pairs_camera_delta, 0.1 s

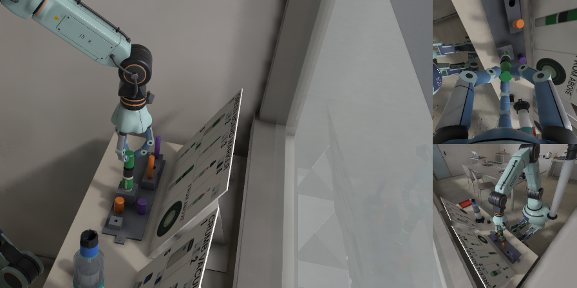R -217 22 1355, -16 78 61, 62 56 -56, 19, tips 0 -16 146, 16 9 145, -15 9 146. Camera 1036, 15 -78 -61

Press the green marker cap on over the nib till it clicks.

position x=-1 y=+4 z=+3 grip=-15 thumb thumb_x=+0 thumb_y=+18 thumb_z=-9 index index_x=-22 index_y=-12 index_z=-13 middle middle_x=+23 middle_y=-13 middle_z=-14
